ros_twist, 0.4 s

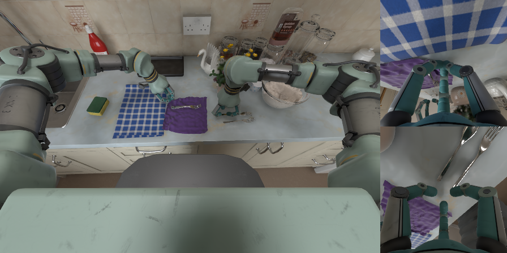R 473 -155 953, 0 0 -100, -100 -2 0, 28, tips 0 -22 133, 19 11 133, -19 11 132. L 581 102 934, 7 -37 -93, 93 36 -8, 0, tips 0 5 148, 7 -4 147, -6 -2 148. Base. Head 0 60. Camera 94 0 1486, 50 0 -87, 0 -100 0

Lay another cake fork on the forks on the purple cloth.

right_twist: {linear: {x: -0.041, y: -0.136, z: -0.014}, angular: {x: 0.01, y: 0.00, z: 0.10}}
right_gripper: {position: 0.028}
right_thumb: {thumb_x: 0.000, thumb_y: 0.000, thumb_z: 0.000}
right_index: {index_x: 0.000, index_y: 0.000, index_z: 0.000}
right_middle: {middle_x: 0.000, middle_y: 0.000, middle_z: 0.000}
left_twist: {linear: {x: 0.000, y: -0.001, z: 0.000}, angular: {x: 0.00, y: 0.00, z: 0.00}}
left_gripper: {position: 0.057}
left_thumb: {thumb_x: 0.000, thumb_y: 0.000, thumb_z: 0.000}
left_index: {index_x: 0.000, index_y: 0.000, index_z: 0.000}
left_middle: {middle_x: 0.000, middle_y: 0.000, middle_z: 0.000}
cmd_vel: {linear: {x: 0.000, y: 0.000}, angular: {z: 0.000}}
head: {pan: 0.00, tilt: 0.00}
